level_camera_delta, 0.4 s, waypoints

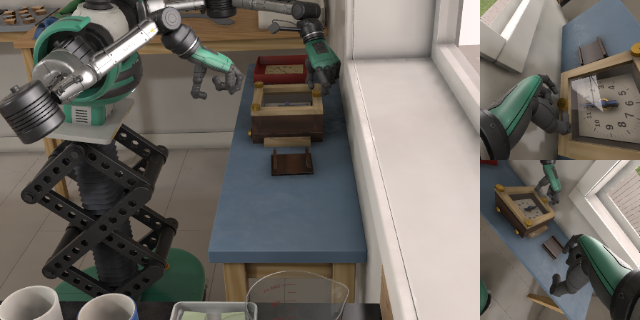R -83 509 1272, 0 100 0, 97 0 26, 32, tips 15 15 108, 15 80 109, 6 43 74, -10 40 66, -22 40 59. L 170 600 1491, 0 100 0, -32 0 95, 30, tips 20 -16 108, 16 -78 109, 7 -44 68, -10 -41 60, -22 -41 55. Base. Camera 1552, -3 47 88, 100 7 0

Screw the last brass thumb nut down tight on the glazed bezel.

R500500500500500500501t499500500i500501500m500501499r500500500l500500500 L476469530500489500503t496501500i499498500m500501505r500500505l501501505 B500500500
